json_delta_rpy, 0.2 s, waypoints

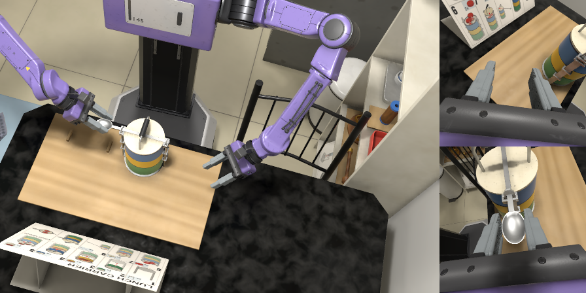R 407 -94 938, 5 76 -65, 100 -6 0, 35. L 507 249 958, 43 -70 -58, -85 -53 0, 53. Base. Camera 1149 201 2426, -45 3 -89, -18 98 12

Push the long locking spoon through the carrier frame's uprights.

{"right": {"position": {"x": -0.2, "y": 12.2, "z": 0.0}, "rotation": {"roll": 0.1, "pitch": -0.3, "yaw": -0.6}, "grip": 0.26}, "left": {"position": {"x": 0.0, "y": -0.7, "z": -0.8}, "rotation": {"roll": 0.2, "pitch": 0.4, "yaw": 0.3}}, "base": {"forward": 1.0, "left": 0.0, "turn_left": 0.0}}
